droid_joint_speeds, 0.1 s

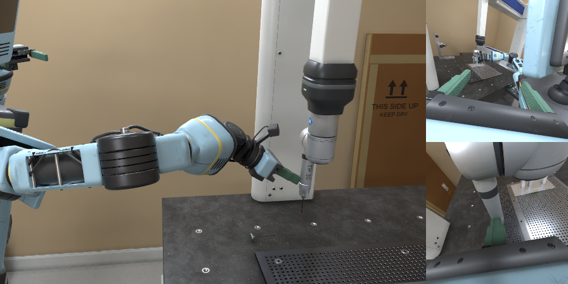R joints -16 109 23 89 -131 51 77, 553 -678 1144, 61 -60 -52, -70 -72 0, 0. L joints 87 36 -15 131 -70 61 9, 288 77 1398, 3 -100 -7, -100 -3 -4, 110. Torso joints 475. Camera -279 -1043 1557, 75 57 -34, 61 -80 2

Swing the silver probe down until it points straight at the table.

[0.03, -0.02, -0.01, 0.02, -0.01, 0.01, -0.01, 1.00, 0.00, 0.00, 0.00, 0.00, 0.00, 0.00, 0.00, 0.00, 0.000]
